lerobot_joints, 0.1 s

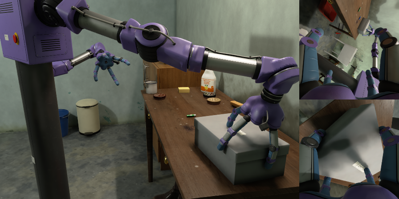R joints 38 61 19 97 -118 -89, 379 -835 99, 4 34 -94, 32 89 33, 181, tips 0 -103 181, 114 0 176, 1 97 179, -103 -2 179. L joints 16 15 91 -149 141 -67, 502 126 203, -22 -89 -41, 85 -38 37, 195, tips 0 110 179, 110 0 179, 0 -110 179, -110 0 179. Camera -421 -1214 516, 65 70 -30, 73 -68 -2
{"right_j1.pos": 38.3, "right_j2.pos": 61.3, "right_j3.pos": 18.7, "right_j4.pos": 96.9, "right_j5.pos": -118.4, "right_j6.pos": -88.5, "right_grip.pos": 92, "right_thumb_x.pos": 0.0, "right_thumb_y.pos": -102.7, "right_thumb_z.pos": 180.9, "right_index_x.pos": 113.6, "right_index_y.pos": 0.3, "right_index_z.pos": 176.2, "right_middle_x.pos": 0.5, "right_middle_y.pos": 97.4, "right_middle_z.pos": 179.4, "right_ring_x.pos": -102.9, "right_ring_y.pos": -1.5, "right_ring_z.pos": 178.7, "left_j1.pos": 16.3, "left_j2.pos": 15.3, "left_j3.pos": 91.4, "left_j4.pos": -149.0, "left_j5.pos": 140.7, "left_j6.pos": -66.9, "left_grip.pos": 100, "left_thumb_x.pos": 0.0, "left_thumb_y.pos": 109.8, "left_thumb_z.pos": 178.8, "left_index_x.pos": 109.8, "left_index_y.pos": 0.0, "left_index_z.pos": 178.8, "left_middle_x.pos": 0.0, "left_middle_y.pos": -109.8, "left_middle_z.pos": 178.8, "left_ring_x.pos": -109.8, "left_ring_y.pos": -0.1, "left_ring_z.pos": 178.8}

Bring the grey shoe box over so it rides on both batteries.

{"right_j1.pos": 37.3, "right_j2.pos": 61.4, "right_j3.pos": 19.5, "right_j4.pos": 97.1, "right_j5.pos": -117.8, "right_j6.pos": -88.8, "right_grip.pos": 85, "right_thumb_x.pos": 0.0, "right_thumb_y.pos": -98.5, "right_thumb_z.pos": 182.5, "right_index_x.pos": 97.5, "right_index_y.pos": 0.2, "right_index_z.pos": 181.6, "right_middle_x.pos": 0.4, "right_middle_y.pos": 84.1, "right_middle_z.pos": 181.3, "right_ring_x.pos": -83.8, "right_ring_y.pos": -0.1, "right_ring_z.pos": 181.9, "left_j1.pos": 16.3, "left_j2.pos": 15.3, "left_j3.pos": 91.4, "left_j4.pos": -149.0, "left_j5.pos": 140.7, "left_j6.pos": -66.9, "left_grip.pos": 100, "left_thumb_x.pos": 0.0, "left_thumb_y.pos": 109.8, "left_thumb_z.pos": 178.8, "left_index_x.pos": 109.9, "left_index_y.pos": 0.0, "left_index_z.pos": 178.8, "left_middle_x.pos": 0.0, "left_middle_y.pos": -109.9, "left_middle_z.pos": 178.8, "left_ring_x.pos": -109.9, "left_ring_y.pos": -0.1, "left_ring_z.pos": 178.8}
